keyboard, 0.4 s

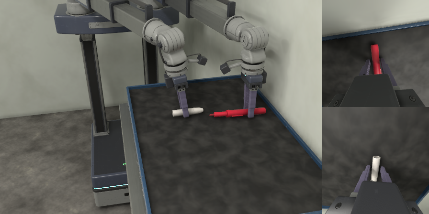R 55 586 942, 16 99 2, -16 0 99, 31. L 258 590 934, 3 100 1, 12 0 -99, 31. Camera 1566, -2 52 85, 100 3 0

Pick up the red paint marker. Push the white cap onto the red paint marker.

R> d1 w1 j1 x31 L> x31
